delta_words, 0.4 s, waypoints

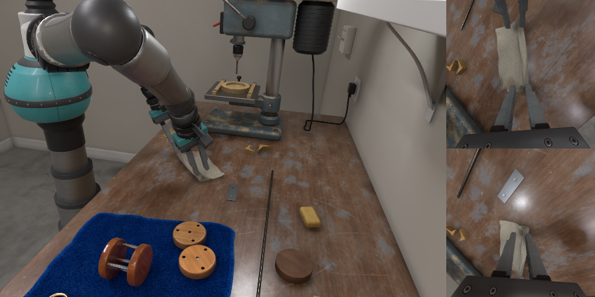R -43 430 705, 20 94 27, -82 31 -47, 20. L -116 429 831, 39 92 -8, -82 31 -48, 20. Camera 466, 2 46 89, 100 -4 0

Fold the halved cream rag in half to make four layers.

R up 5 tipaway 0 L up 4 tipleft 1
